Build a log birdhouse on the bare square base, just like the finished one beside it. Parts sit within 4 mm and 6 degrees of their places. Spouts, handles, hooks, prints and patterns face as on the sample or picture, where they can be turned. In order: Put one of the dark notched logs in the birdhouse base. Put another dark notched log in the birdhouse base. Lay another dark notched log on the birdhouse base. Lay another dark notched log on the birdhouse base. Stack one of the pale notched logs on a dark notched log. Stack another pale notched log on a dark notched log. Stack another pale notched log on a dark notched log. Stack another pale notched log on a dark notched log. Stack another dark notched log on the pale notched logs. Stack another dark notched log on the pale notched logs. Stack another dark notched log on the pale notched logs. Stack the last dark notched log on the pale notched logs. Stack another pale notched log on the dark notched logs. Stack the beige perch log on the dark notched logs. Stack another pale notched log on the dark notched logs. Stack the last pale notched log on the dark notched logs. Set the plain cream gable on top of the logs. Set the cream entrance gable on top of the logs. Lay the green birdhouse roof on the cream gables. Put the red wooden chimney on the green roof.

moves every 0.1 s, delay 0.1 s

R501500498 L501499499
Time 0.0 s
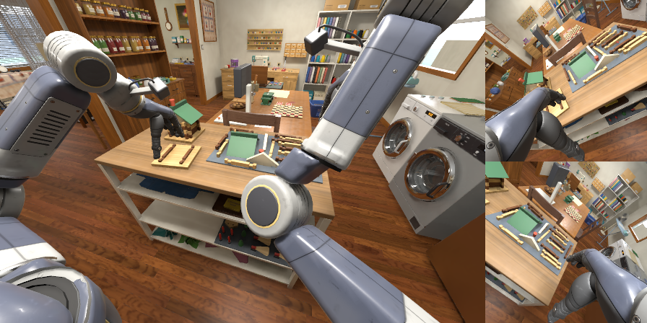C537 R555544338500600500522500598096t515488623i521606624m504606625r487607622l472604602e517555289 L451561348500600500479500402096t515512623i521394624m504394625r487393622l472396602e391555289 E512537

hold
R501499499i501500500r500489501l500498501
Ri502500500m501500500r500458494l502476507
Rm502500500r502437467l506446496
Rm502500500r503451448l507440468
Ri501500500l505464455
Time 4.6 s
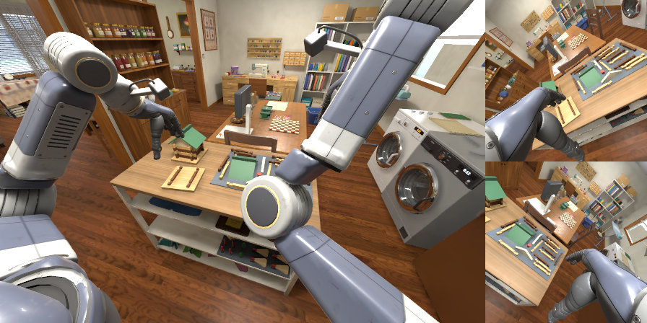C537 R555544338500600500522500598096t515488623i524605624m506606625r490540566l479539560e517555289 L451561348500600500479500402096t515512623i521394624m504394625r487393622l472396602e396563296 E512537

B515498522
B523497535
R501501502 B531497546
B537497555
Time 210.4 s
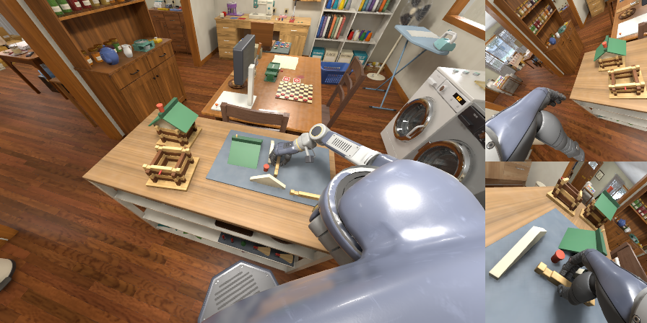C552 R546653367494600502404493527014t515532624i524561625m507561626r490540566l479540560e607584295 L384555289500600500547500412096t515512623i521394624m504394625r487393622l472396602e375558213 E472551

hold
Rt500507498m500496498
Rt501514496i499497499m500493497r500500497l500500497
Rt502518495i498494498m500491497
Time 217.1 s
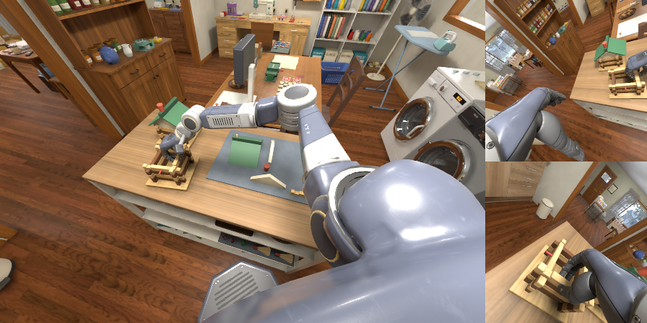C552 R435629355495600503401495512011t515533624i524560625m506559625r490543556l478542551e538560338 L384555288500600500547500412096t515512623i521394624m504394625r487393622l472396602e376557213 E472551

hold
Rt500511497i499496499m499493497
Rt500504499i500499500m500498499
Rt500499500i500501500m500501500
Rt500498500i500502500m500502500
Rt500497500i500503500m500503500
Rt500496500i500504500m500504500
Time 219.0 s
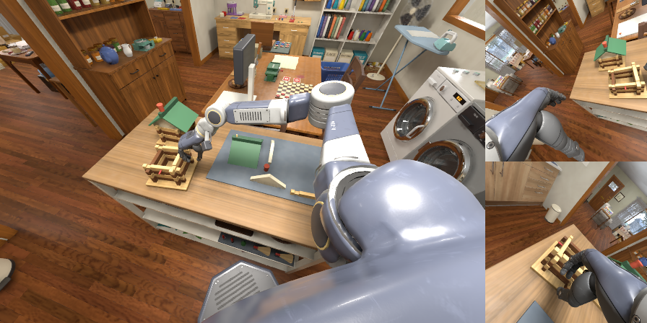C552 R457624350495600502400495499023t515527625i524565625m506566626r490541564l478539560e558558337 L384555288500600500547500412096t515512623i521394624m504394625r487393622l472396602e375557212 E472551

R552500489499482500500e542516485
R552500489499482500500e538514483
R552500490499482500500e534513482
R552500490499482500500e531511481
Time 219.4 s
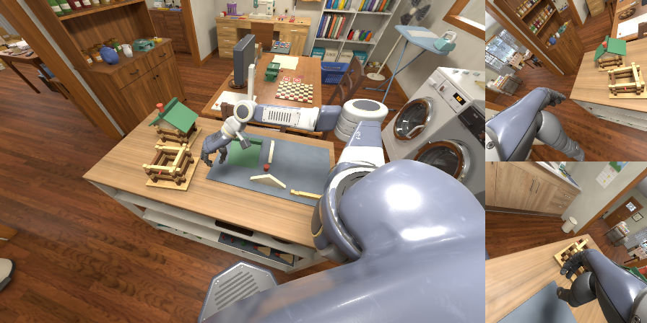C552 R477624346494600500403494477023t515527625i524565625m506566626r490541565l478539560e577565330 L384555288500600500547500412096t515512623i521394624m504394625r487393622l472396602e375557212 E472551

R552500489500482500500e529508480
R553500489500482500500e525504481
R552500490499482499500e522503482
R552500490499482499500e519501483
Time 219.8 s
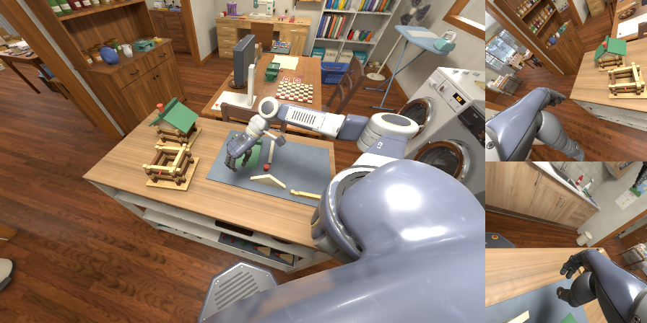C552 R502625341494600499414494449023t515527625i524565625m506566626r490541565l478539560e591568321 L384555288500600500547500412096t515512623i521394624m504394625r487393622l472396602e375557212 E472551

R552500490499482499500e518498483
R552500490499482499500e516499483
R552501490499482500500e515498483
R552502490499482500500e514495484
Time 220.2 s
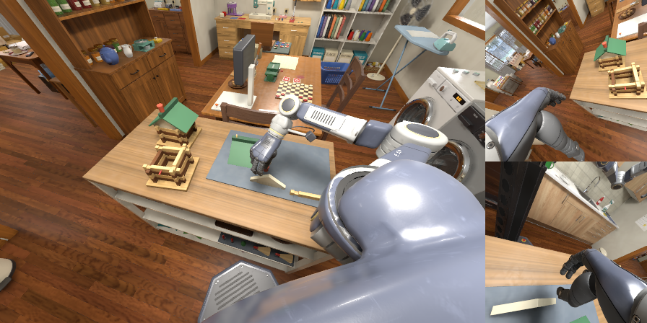C552 R522625337495600497428494430023t515527625i524565625m506566626r490541565l478539560e600569312 L384555288500600500547500412096t515512623i521394624m504394625r487393622l472396602e375557212 E472551

R553503490499482499500e512496485
R552506490499482499500e511497485
R551509490499482499500e510495486
R548513490500483499500e508489489
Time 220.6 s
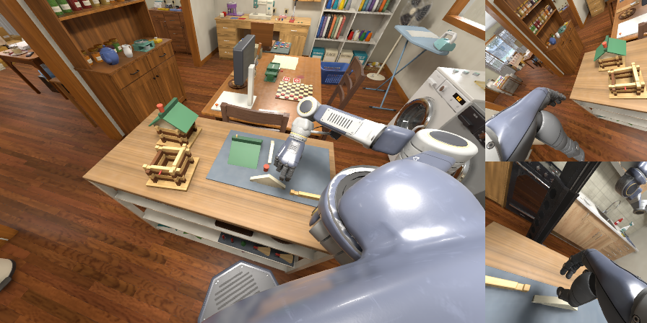C552 R547627332496600494452493412023t515527625i524565625m506566626r490541565l478539560e606567304 L384555289500600500547500412096t515512623i521394624m504394625r487393622l472396602e375557213 E472551

R544516491500485499500e507487490
R538522493500489499500e504497493
R530526494500493499500e503505494
R519528496500496499500e500509499
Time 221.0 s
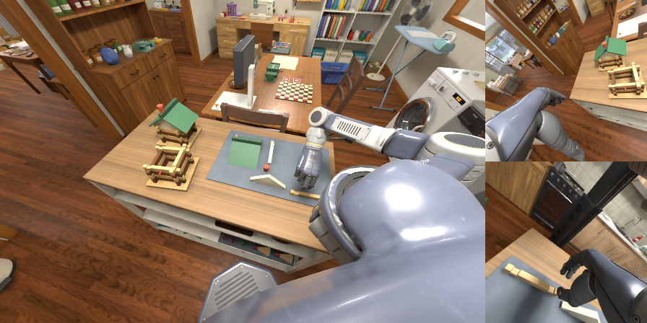C552 R565636329497600494470493405023t515527625i524565625m506566626r490541565l478539560e609565299 L384556289500600500547500412096t515512623i521394624m504394625r487393622l472396602e375557213 E472551

R510527497
R504520498500499500500
R501512499
R500505499
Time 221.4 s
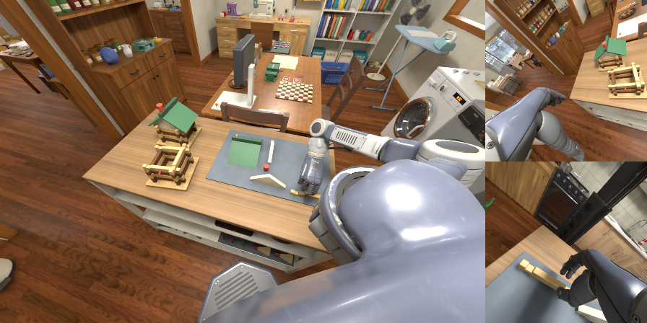C552 R570645328498600493473493404023t515527625i524565625m506566626r490541565l478539560e609568298 L384555289500600500547500412096t515512623i521394624m504394625r487393622l472396602e375557213 E472551

hold
hold
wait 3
R499500499
hold
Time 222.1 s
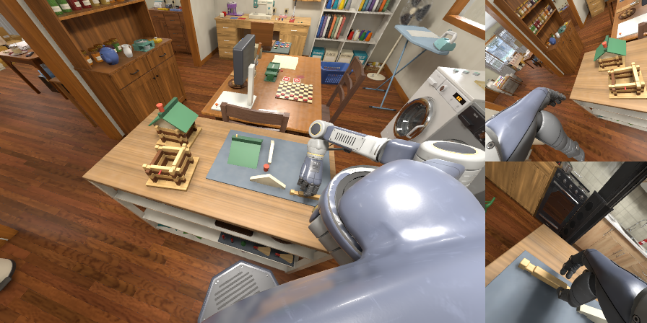C552 R569646328498600493473493404023t515527625i524565625m506566626r490541565l478539560e609569298 L384555289500600500547500412096t515512623i521394624m504394625r487393622l472396602e375557213 E472551

R499499499
hold
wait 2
R501503498500499500500
R501506496500498499500
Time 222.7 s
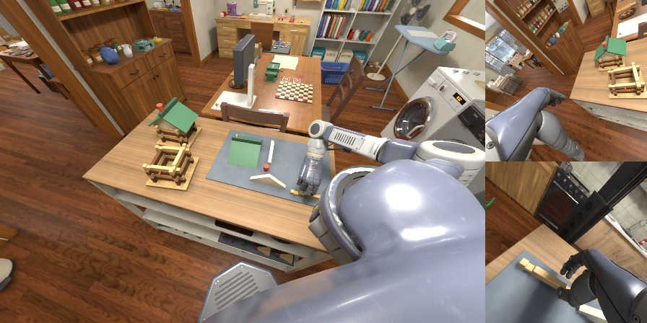C552 R569646328498600493473493404023t515527625i524565625m506566626r490541565l478539560e609569298 L384555289500600500547500412096t515512623i521394624m504394625r487393622l472396602e375557213 E472551

R500509496500498499500
R500511498
R501510499500499500500
R501509499
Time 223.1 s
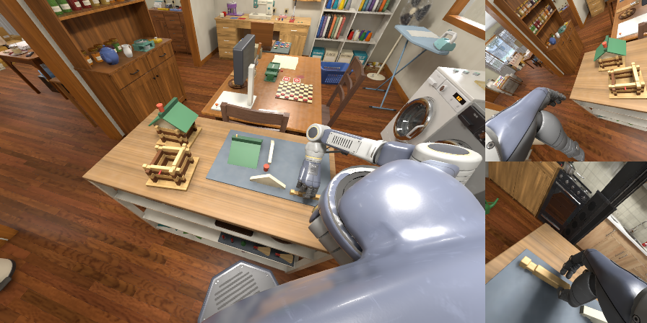C552 R569649327499600493476493403023t515527625i524565625m506566626r490541565l478539560e608572299 L384555289500600500547500412096t515512623i521394624m504394625r487393622l472396602e375557213 E472551

R500506499
R500503499
R500501499
hold
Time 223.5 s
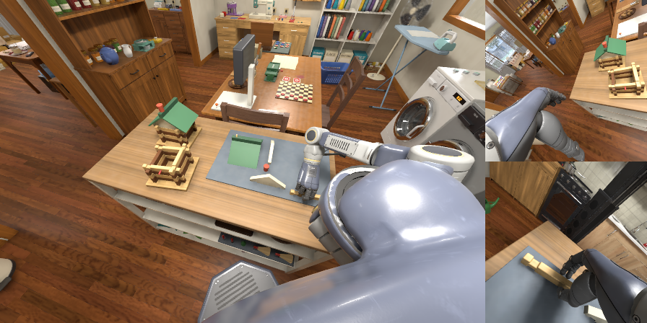C552 R569653327499600493476493403023t515527625i524565625m506566626r490541565l478539560e608573299 L384555289500600500547500412096t515512623i521394624m504394625r487393622l472396602e375557213 E472551

hold
Rt500506500i500496501m500494500
hold
Rt500506500i500495500m500494500
Rt500505500i500493500m500494500
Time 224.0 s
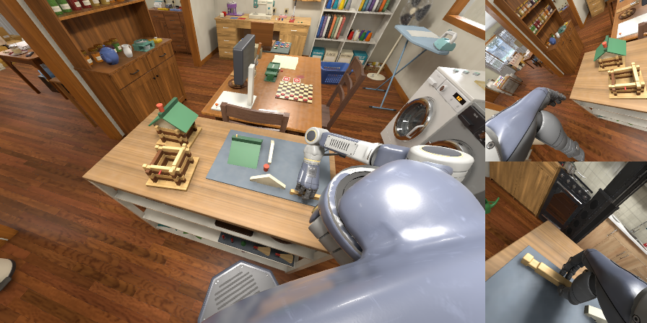C552 R569653327499600493476493403016t515531625i524563626m506562626r490541565l478539560e608573299 L384555289500600500547500412096t515512623i521394624m504394625r487393622l472396602e375557213 E472551

Rt500500499i500493499m500499499
Rt501507498i499496499m500497498
Rt501514496i498496498m500495497r500500498l501501498
Rt502520493i498495497m500492496r500500497
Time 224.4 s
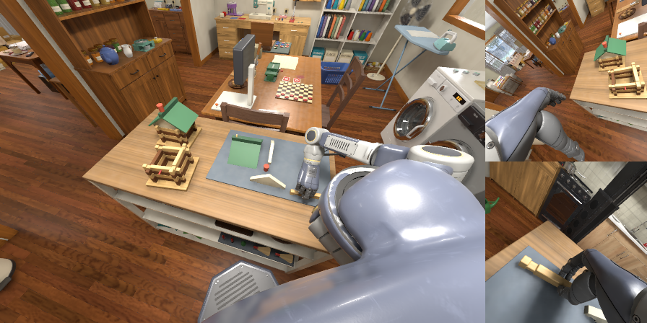C552 R569653327499600493476493403013t515531625i524558626m506560626r490541565l478539560e608573299 L384555289500600500547500412096t515512623i521394624m504394625r487393622l472396602e375557213 E472551

R500496499t502518494i499493497r500500497l501501497e500496501
R500490499i499491497m499491496r500500497e501492501
R500480499r500500497l500500498e502489500
R498469499500501500500r500500497l500500498e504485497
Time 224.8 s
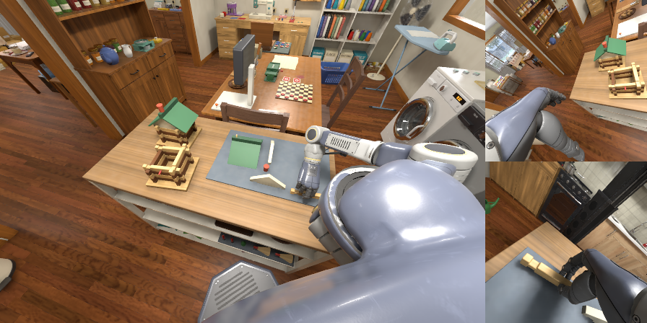C552 R569652327499600493476493403011t515534624i524560626m507560625r490541562l479540556e608572299 L384555289500600500547500412096t515512623i521394624m504394625r487393622l472396602e375557213 E472551

R494463500500502500500e503482499
R489463502500503500500r500501497l500501498e501481502
R482466504500505500500e497473509
R475469505500507500500r500501498l500501498e493474512
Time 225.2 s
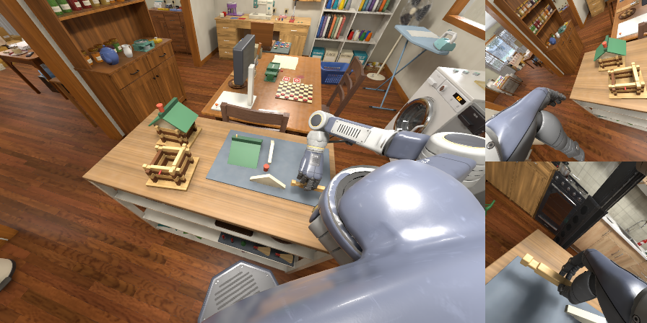C552 R565635328499600493473493404011t515534624i524559626m506560625r490541558l478541554e609564298 L384555289500600500547500412096t515512623i521394624m504394625r487393622l472396602e375557213 E472551

R469472507500509500500e492485513
R462475508500511501500m500491497r500501498l500501498e491493514
R458479509500513501500e490496515
R454484510500515500500e488498517
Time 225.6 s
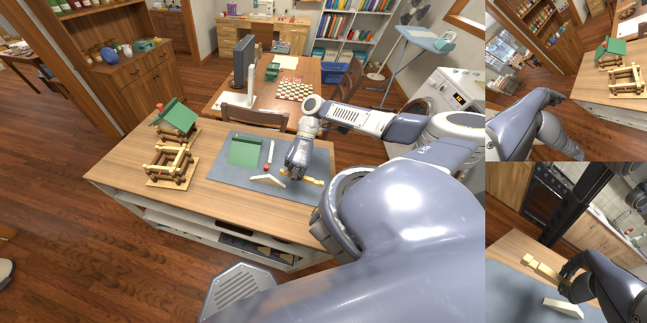C552 R551623332498600493459493409011t515534624i524559626m507560626r490542556l478542551e606556304 L384555289500600500547500412096t515512623i521394624m504394625r487393622l472396602e375557213 E472551

R451488511500515500500e485505520
R450491511500515500500
R449494511500515500500
R448496512501515501500
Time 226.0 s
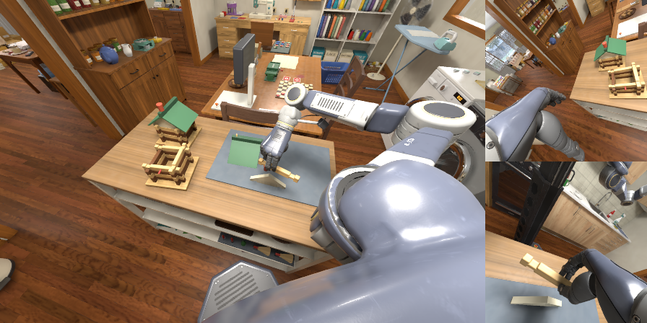C552 R529617337497600494439493421011t515534624i524559626m507560626r490542556l478542551e600556312 L384554289500600500547500412096t515512623i521394624m504394625r487393622l472396602e375556213 E472551

R448498512501515501500e477501522
R449499512501515500500e476499521
R449500511501515500500e473500521
R449501512501516500500e471499520
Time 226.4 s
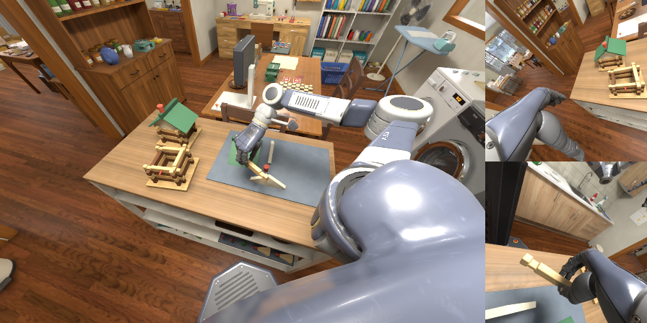C552 R505618343496600495423494437011t515534624i524559626m507560626r490542556l478542551e590558322 L384556288500600500547500412096t515512623i521394624m504394625r487393622l472396602e375557212 E472551

R449500512501516500500e471499518
R449500512501515501500e467498518
R449499512501515501500e465498517
R449500512501515500500e463495515
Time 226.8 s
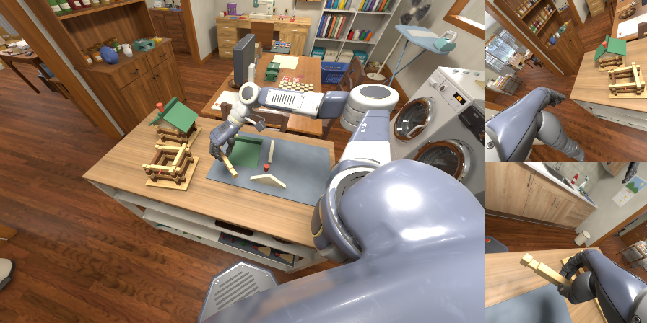C552 R482617349495600496410494456011t515534624i524559626m507560626r490542556l478542551e577556330 L384555288500600500547500412096t515512623i521394624m504394625r487393622l472396602e375557212 E472551

R449500512501515500500e462496513
R449500513501515500500e459495511
R449500513501516500500e456494509
R449501513501516500500e454494506
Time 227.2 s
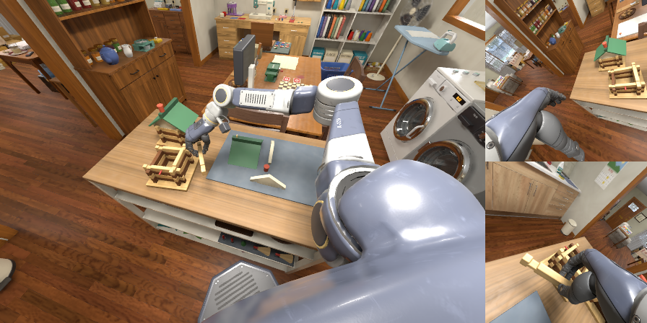C552 R459618354495600497403494478011t515534624i524559626m507560626r490542556l478542551e560555336 L384555288500600500547500412096t515512623i521394624m504394625r487393622l472396602e375557212 E472551

R449500513501515501500e453494503
R449500513501515500500
R450499513501514500500
R450500513502513500500t503517495m499491496r499501500
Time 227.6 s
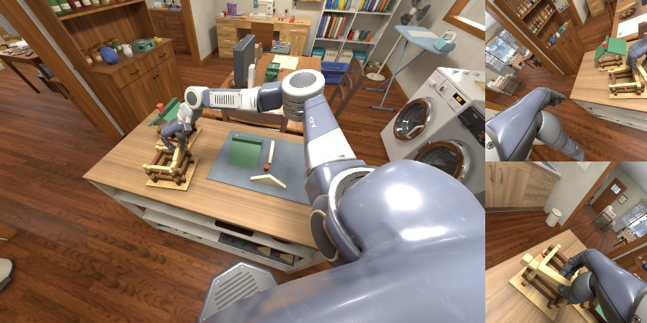C552 R439618359494600498400494498011t515534624i524559626m507560626r490542556l478542551e539552338 L384555288500600500547500412096t515512623i521394624m504394625r487393622l472396602e375557212 E472551

R452501513502510500500
R455501513501507500500e443512483
R463504511501504500500
R475508507
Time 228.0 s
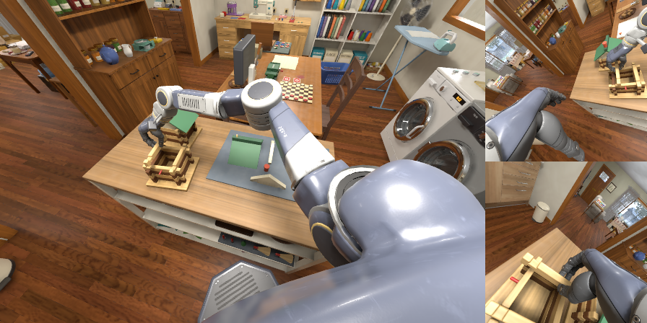C552 R417618365494600499401495513011t516533625i524559626m507559626r490543556l478542551e516555333 L384555288500600500547500412096t515512623i521394624m504394625r487393622l472396602e376557212 E472551

R488512504
R497511502
R502508501
hold
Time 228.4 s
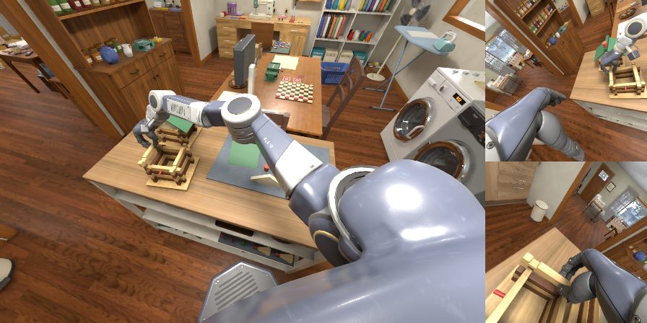C552 R409622367494600500401494514011t516533625i524559626m507559626r490543556l478542551e505561328 L385555288500600500547500412096t515512623i521394624m504394625r487393622l472396602e376557212 E472551

hold
hold
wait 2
R503498499
R504498499
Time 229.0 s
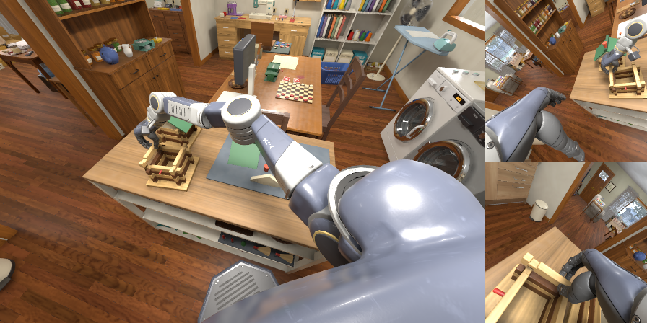C552 R409623367494600500401494514011t516533625i524559626m507559626r490543556l478542551e505562328 L385555288500600500547500412096t515512623i521394624m504394625r487393622l472396602e376557212 E472551

hold
hold
R502499498
hold
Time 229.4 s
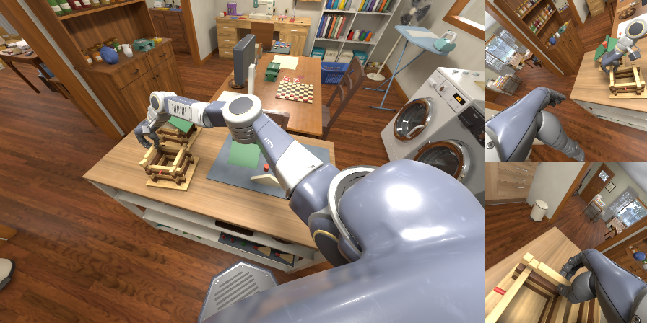C552 R409623367494600500401494514011t516533625i524559626m507559626r490543556l478542551e505561328 L385555288500600500547500412096t515512623i521394624m504394625r487393622l472396602e376557212 E472551

hold
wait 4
R502502499
R502506499501499500500
R502508498
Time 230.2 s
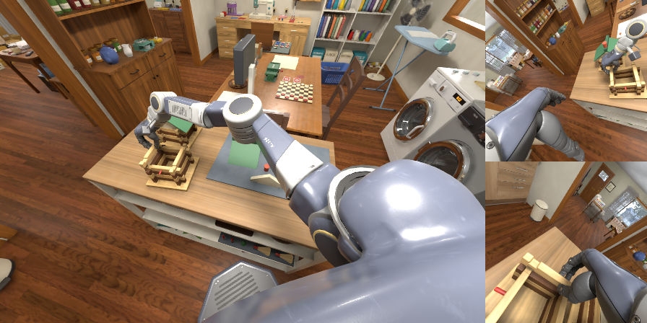C552 R410623367494600500401494514011t516533625i524559626m507559626r490543556l478542551e506562328 L385555288500600500547500412096t515512623i521394624m504394625r487393622l472396602e376557212 E472551

R502509498
R502509499
R502508499
R502505499
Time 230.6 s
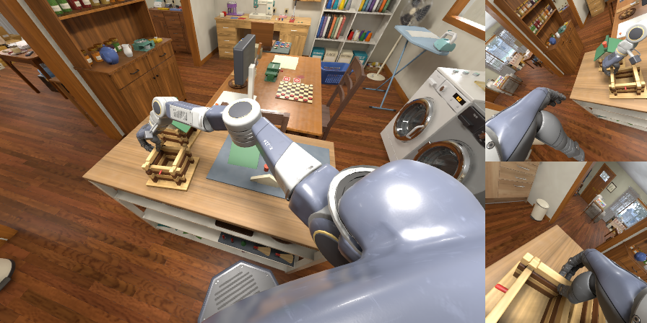C552 R410627367495600501401494513011t516533625i524559626m507559626r490543556l478542551e505564327 L385555288500600500547500412096t515512623i521394624m504394625r487393622l472396602e376557212 E472551

R502503498
R502502498
hold
hold
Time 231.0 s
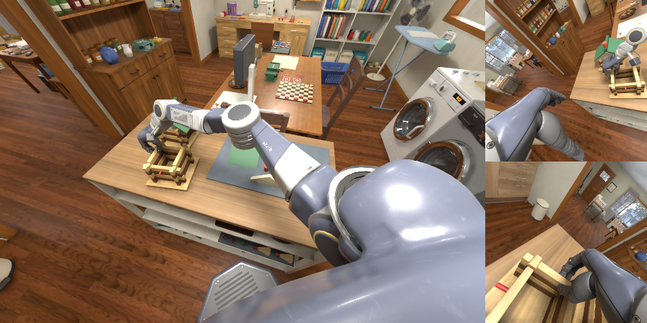C552 R409630367494600501401494513011t516533625i524559626m507559626r490543556l478542551e505566327 L385555288500600500547500412096t515512623i521394624m504394625r487393622l472396602e376557212 E472551

Rt501517494
hold
R502500499
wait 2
Rt501509498i499496499m499496499
Rt501500500i500499500m500499500
Rt500499500i500501500m500501500
Rt500498500i500503500m500503500
Rt500497500i500504500m500504500
Rt500493499i500507499m500507499r500499502l500499501
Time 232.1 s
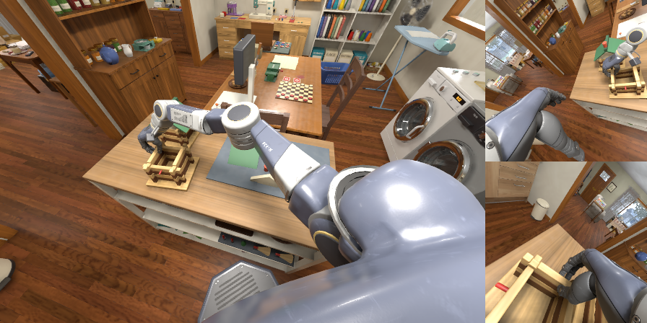C552 R409630367495600501401494513015t515531625i524561626m507561626r490543556l478542551e505566327 L385555288500600500547500412096t515512623i521394624m504394625r487393622l472396602e376557212 E472551

R502499499t500495499r501496504l501498505
Rt500498500i499503500m500503500r500499505l500499503
Rr500499503l501499505
Rr500501504l501499504
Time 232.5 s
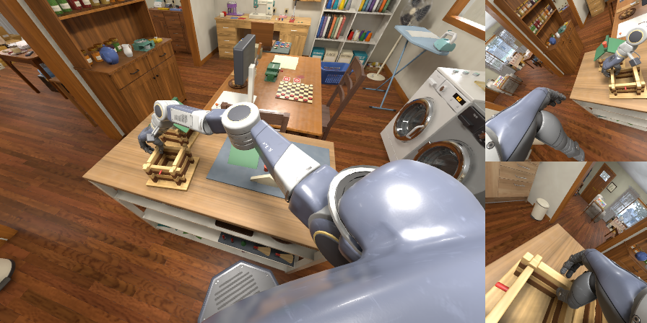C552 R410630367495600501401494513027t515526624i524568625m507568625r490540560l478540554e505566327 L385555288500600500547500412096t515512623i521394624m504394625r487393622l472396602e376557212 E472551

hold
Rr500501503l500500502e500506498
Rr500500502e500511498
Rl500500501e500513497
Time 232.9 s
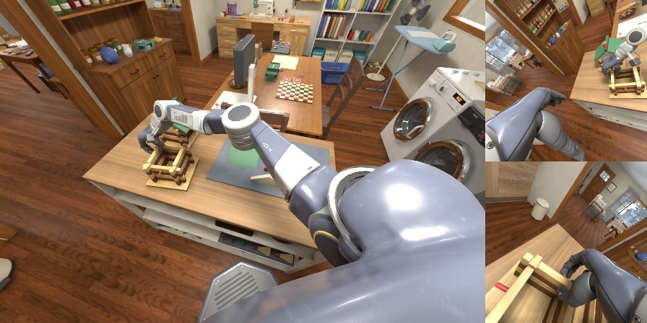C552 R409630367494600501401494513026t515526625i523568626m507568626r490541563l479539558e505567327 L385555288500600500547500412096t515512623i521394624m504394625r487393622l472396602e376557212 E472551

Rr500499501e499512497
R502499499r500499501e498513496
Re497511496
Re497511495
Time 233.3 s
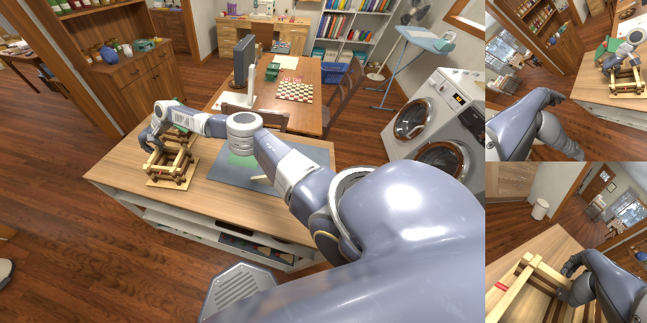C552 R410630367494600501401494513026t515526625i523568626m507568626r490541565l478539559e505572327 L385555288500600500547500412096t515512623i521394624m504394625r487393622l472396602e376557212 E472551

Re497510495
Re496511494
Re495511493
Re495509493
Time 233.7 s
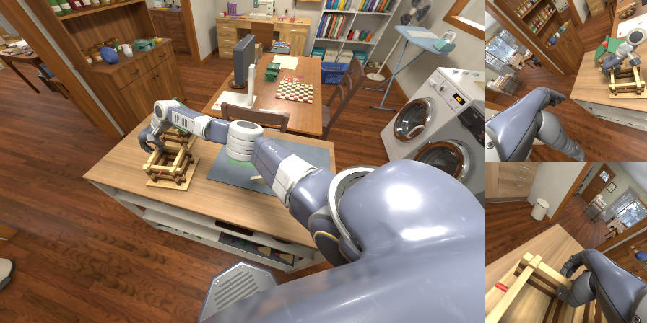C552 R410630367494600501401494513026t515526625i523568626m507568626r490540566l478539559e505577325 L385555288500600500547500412096t515512623i521394624m504394625r487393622l472396602e376557212 E472551

Re494508493
Re493508492
Re493507492
R502499499e493506492
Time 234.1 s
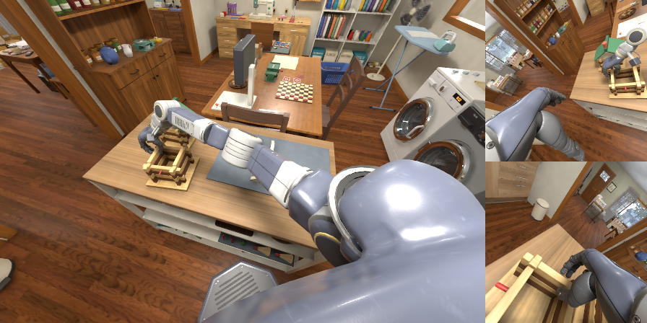C552 R409630367494600501401494513026t515526625i523568626m507568626r490540566l478539559e503582322 L385555288500600500547500412096t515512623i521394624m504394625r487393622l472396602e376557212 E472551

Re492505491
Re492504491
Re492503492
Re492503491
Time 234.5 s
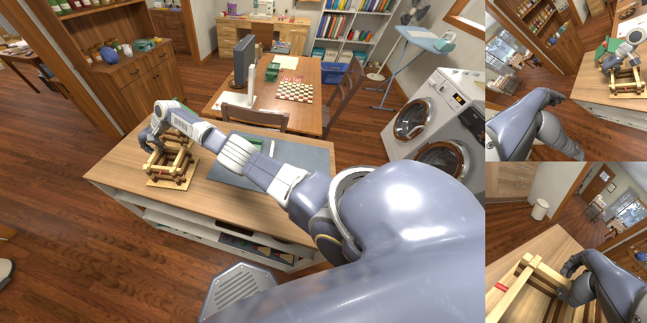C552 R409630367494600501401494513026t515526625i523568626m507568626r490540566l478539559e500585319 L385555288500600500547500412096t515512623i521394624m504394625r487393622l472396602e376557212 E472551

Re491502491
Re491500491
Re491499491
R502497499e492498493
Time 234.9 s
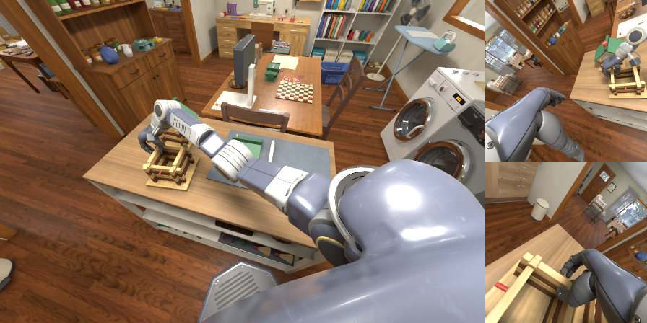C552 R409630367494600501401494513026t515526625i523568626m507568626r490540566l478539559e497587315 L385555288500600500547500412096t515512623i521394624m504394625r487393622l472396602e376557212 E472551

R502491499e494496496
R505483499e498500497
R515477497500501500500e506511498
R526478494500504500500
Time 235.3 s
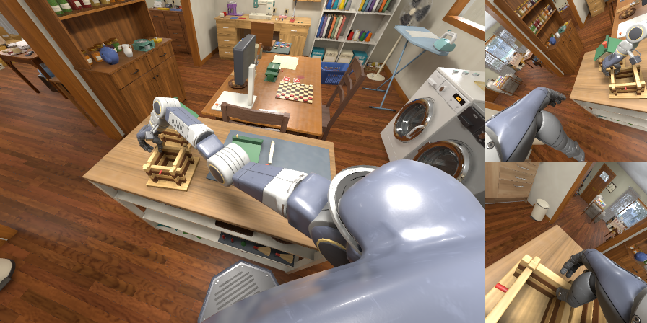C552 R410626367494600501401494513026t515526625i523568626m507568626r490540566l478539559e495587313 L385555288500600500547500412096t515512623i521394624m504394625r487393622l472396602e376557212 E472551

R536485493500508500500
R543492491500511500500
R544496491500515500500
R542499490499517500500
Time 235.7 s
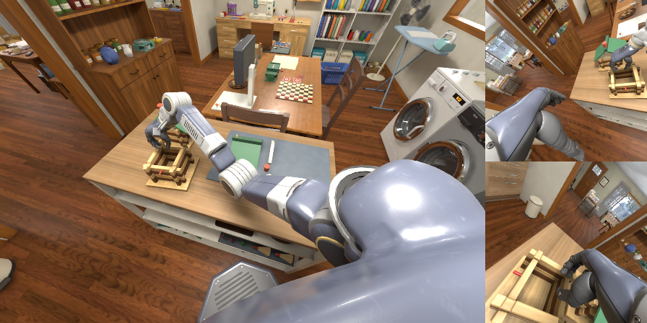C552 R424620364494600502403494524026t515526625i523568626m507568626r490540566l478539559e503602310 L385555288500600500547500412096t515512623i521394624m504394625r487393622l472396602e376557212 E472551

R541500490499518500500
R541500491500518500500
R541500492500518499500
R541500492499518499500
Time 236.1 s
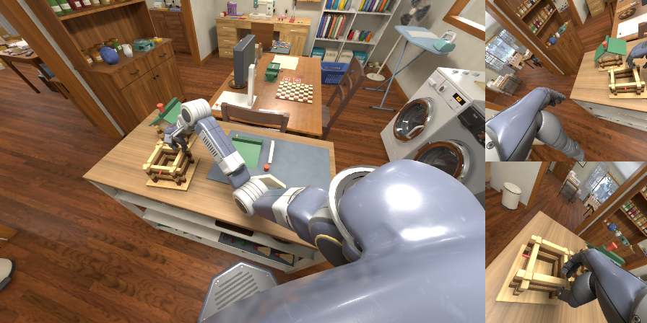C552 R442620360494600504413493549026t515526625i523568626m507568626r490540566l478539559e512615302 L384555288500600500547500412096t515512623i521394624m504394625r487393622l472396602e376557212 E472551

R541500491499518500500
R541500491500518500500
R541499491500518500500
R541500491499518500500
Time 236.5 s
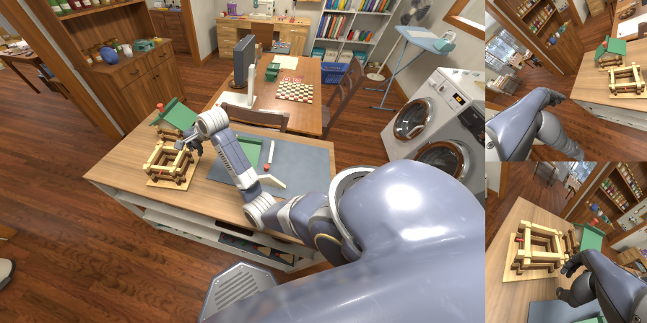C552 R457620357495600505427493568026t515526625i523568626m507568626r490540566l478539559e519623295 L384555288500600500547500412096t515512623i521394624m504394625r487393622l472396602e376557212 E472551

R540500492499518499500
R540500492500518499500
R541500492500518500500
R541500491500517500500
